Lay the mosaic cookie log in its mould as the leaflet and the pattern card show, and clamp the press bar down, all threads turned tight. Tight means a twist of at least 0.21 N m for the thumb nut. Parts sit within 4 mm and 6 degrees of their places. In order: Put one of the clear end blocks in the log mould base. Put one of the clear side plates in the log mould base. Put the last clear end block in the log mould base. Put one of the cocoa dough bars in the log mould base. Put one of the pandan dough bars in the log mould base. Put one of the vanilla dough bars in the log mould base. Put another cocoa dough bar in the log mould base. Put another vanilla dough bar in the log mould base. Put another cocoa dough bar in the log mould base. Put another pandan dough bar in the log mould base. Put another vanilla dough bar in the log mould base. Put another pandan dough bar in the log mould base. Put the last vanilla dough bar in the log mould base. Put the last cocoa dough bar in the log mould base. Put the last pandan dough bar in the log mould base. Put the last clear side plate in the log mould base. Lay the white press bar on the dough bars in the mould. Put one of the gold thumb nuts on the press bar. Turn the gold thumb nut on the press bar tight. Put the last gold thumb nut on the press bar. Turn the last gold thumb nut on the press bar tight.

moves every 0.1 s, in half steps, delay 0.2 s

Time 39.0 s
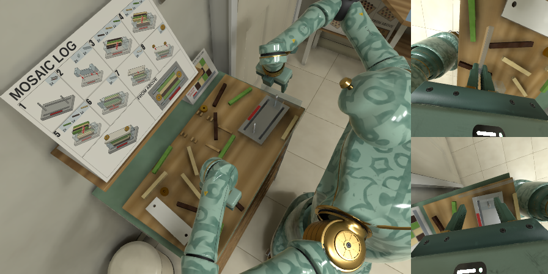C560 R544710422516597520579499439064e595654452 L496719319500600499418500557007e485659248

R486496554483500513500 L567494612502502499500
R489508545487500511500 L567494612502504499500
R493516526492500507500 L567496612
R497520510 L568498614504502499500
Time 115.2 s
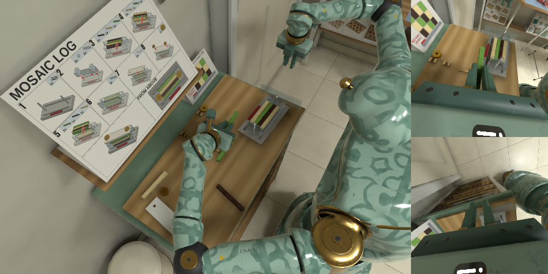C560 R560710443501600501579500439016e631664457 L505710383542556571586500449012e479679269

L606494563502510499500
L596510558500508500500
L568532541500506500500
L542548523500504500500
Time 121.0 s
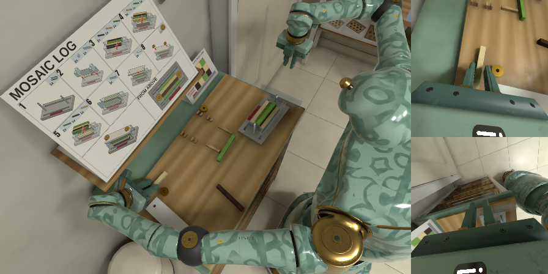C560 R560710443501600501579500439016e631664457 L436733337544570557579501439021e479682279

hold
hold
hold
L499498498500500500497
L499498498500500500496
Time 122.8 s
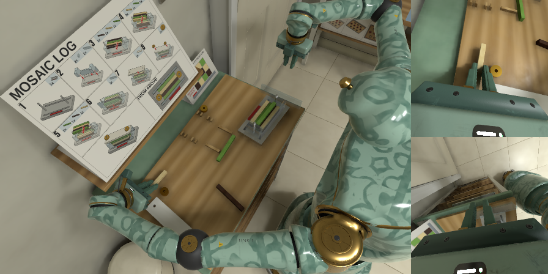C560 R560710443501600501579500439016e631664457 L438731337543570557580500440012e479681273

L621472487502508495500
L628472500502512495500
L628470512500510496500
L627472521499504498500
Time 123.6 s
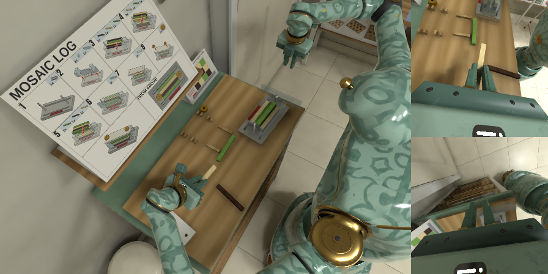C560 R560710443501600501579500439016e631664457 L483719336547568556577500437012e488676239

L616478560e477494542
L610480568500500500500
L605480576500498500500
L599480583500498500500
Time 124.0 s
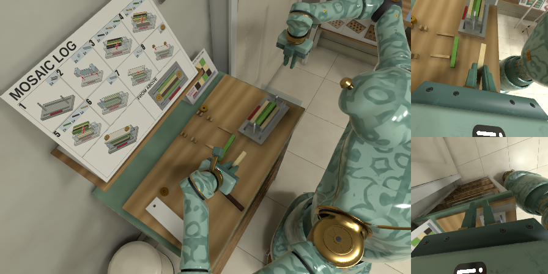C560 R560710443501600501579500439016e631664457 L508714346546568557578500437012e486675242

L587482591500498500500
L576486602e477484634
L561492612e489486638
L542496619
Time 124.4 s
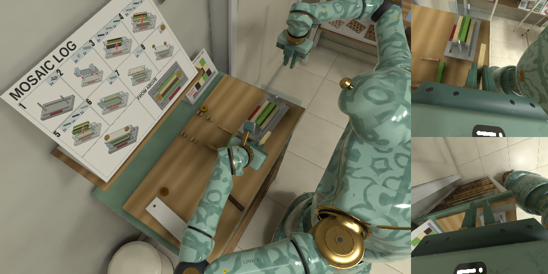C560 R560710443501600501579500439016e631664457 L528710364545569557579499438012e479673264

L517502620
L490510617501498502500
L472520598501496502500
L462530570
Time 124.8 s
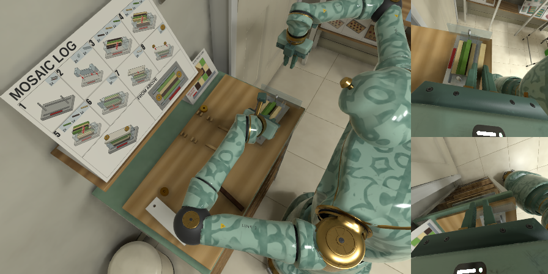C560 R560710443501600501579500439016e631663457 L537710388545569556579499438012e479672292

L468534540
L485536516
L498526505
L501512502
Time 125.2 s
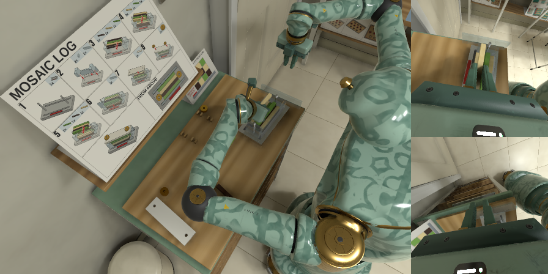C560 R560710443501600501579500439016e631663457 L531715403544569557580499439012e482676303

hold
L499500498
hold
hold
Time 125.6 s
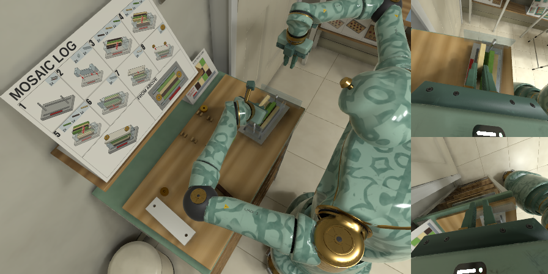C560 R560710443501600501579500439016e631663457 L531719404544569557580500440012e483678304

hold
L502508499
L502524499
L507524495
L515512488
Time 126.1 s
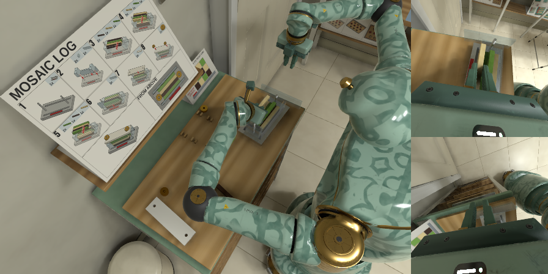C560 R560710443501600501579500439016e631663457 L531719404544569557580500440012e483678303

L518500485
L517498487
L511500494
L505502496
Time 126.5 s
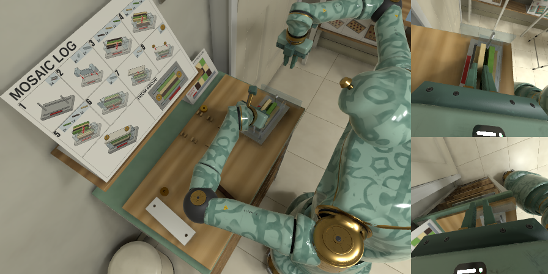C560 R560710443501600501579500439016e631663457 L533723402544569558580500440012e483680303

hold
L500500500
L500500500
hold
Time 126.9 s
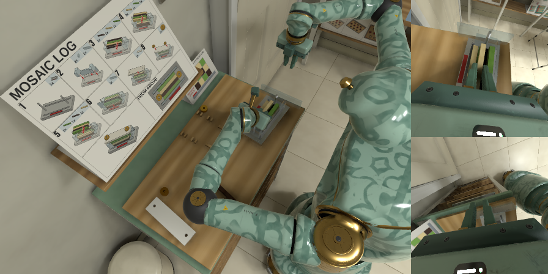C560 R560710443501600501579500439016e631663457 L534723401544569557580500440012e483680302

hold
L502498499500500500504
hold
R502496499500504500500 L500494500
R499484498500518500500 L500484500
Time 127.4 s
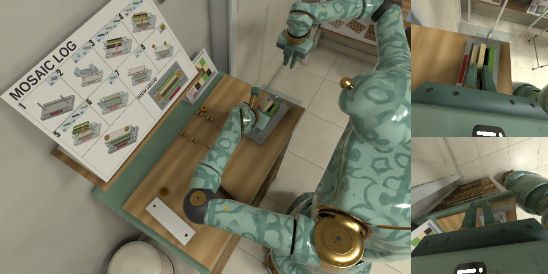C560 R560710443501600501579500439016e631663457 L534723401544569557580500440015e483680302

R499474498500534500500 L499468496
R500472500500554500500 L497444491500504504500
R502480499500566500500 L491432476500514511500
R502502499501562502500 L477446444498528524500
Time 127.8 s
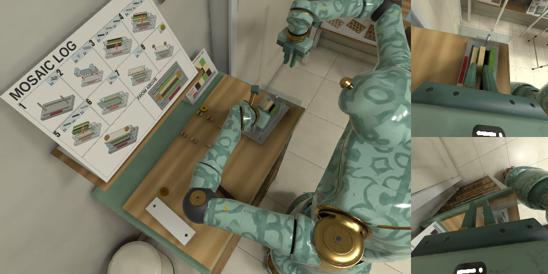C560 R560707443501600501571500429016e630663457 L534720401544569557580500440016e482678302

R502522499503552501500 L465470417497538533500
R501526497502538499500 L461492406497546537500
R499520498500524500500 L463504407495552538500
R500510500 L464510409494558536500
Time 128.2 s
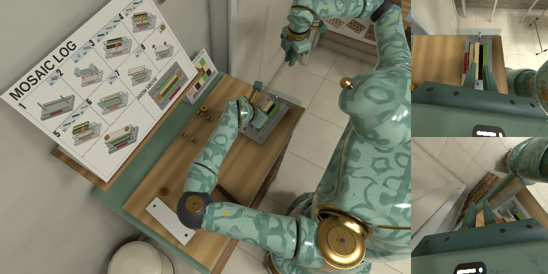C560 R560708443501600501530501405016e630665457 L528709388541578548564513424016e480665292

L465516411492560535500
L465518411491562533500
L465520411490564531500e504464464
L463522411489566528500e505466468
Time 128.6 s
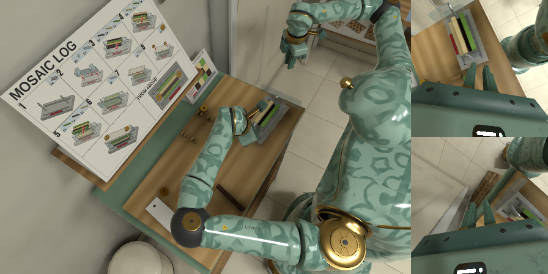C560 R560710443501600501523501403016e630665457 L521711372536588532529522407016e479660285

L464524413487566524500e506470470
L463526411486566520500
L462526409485564516500
L463528411483558513500
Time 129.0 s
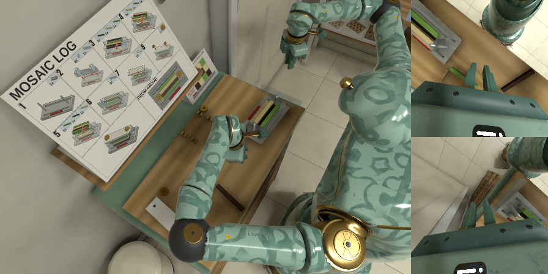C560 R560710443501600501523501403016e631665457 L513715353527596511479517404016e480654277

L465530417485552510500
L469530428488542507500
L477528443491530503500
L484528461494518502500
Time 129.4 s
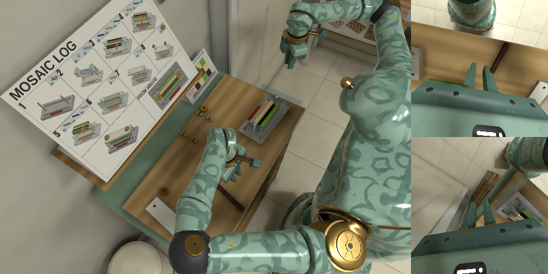C560 R560710443501600501523501403016e631665457 L505721335518598492440505420016e481651270

L492524477496508501500
L498514490
hold
hold
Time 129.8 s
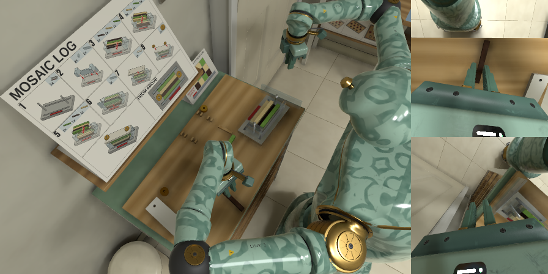C560 R560710443501600501523501403016e631665457 L501727327514598486429500430016e481652266

L499512496500498500505
L498524494
L498530494
L499528498
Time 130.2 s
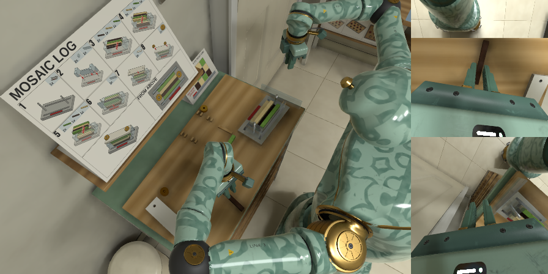C560 R560710443501600501523501403016e631665457 L501729326514598485429500430021e481653266

L500524500
L500518500
L500510500
L502502499
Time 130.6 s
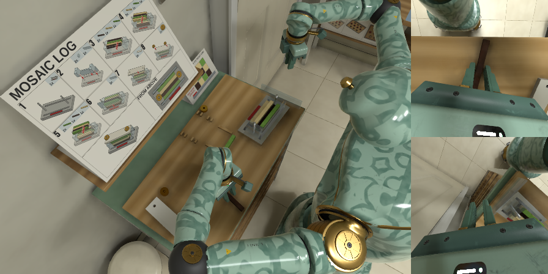C560 R560710443501600501523501403016e631665457 L501735326515598485429500429021e480657266

hold
hold
L501500497500500500497
L500500500500500500496
hold
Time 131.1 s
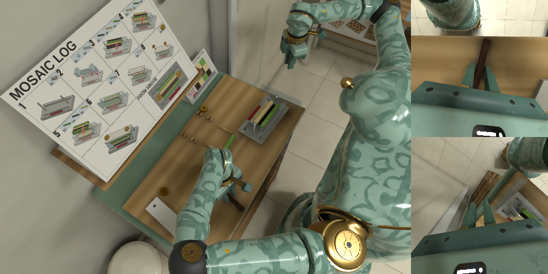C560 R560710443501600501523501403016e631665457 L501736326514598485429500429021e480657267

L502498499500500500497
hold
L499498498500500500497
L500500500
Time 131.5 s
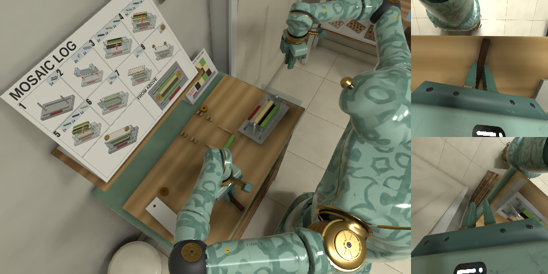C560 R560710443501600501523501403016e631665457 L501736326514598485429500429014e480657266

hold
hold
hold
L502488499
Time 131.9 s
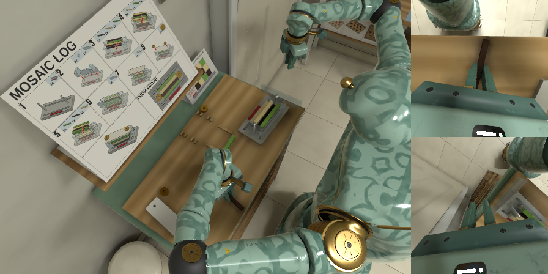C560 R560710443501600501523501403016e631665457 L501736326514598485429500429012e480657267

L503474503500498500500
L509454524501486502500
L518440553502470506500
L526442582500454506500
L533448601500440506500
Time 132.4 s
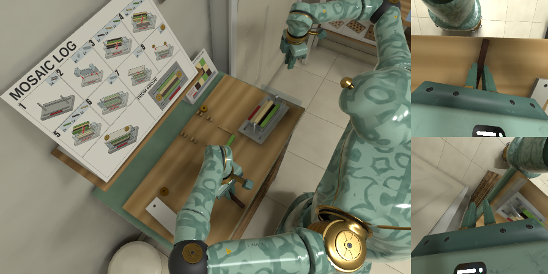C560 R560710443501600501523501403016e631665457 L502731328515598486432500427012e481655267

L537456606502432506500e505482581
L537458606504428505500
L536460608506424504500
L536464608505422502500
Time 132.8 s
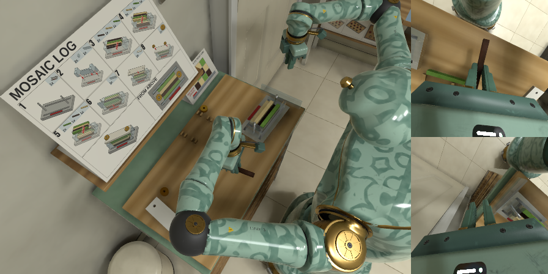C560 R560710443501600501523501403016e630665457 L508720347514599493467498406012e481650283

L536468608504420500500
L536470608506422498500
L536474615505424496500
L537480617506428493500
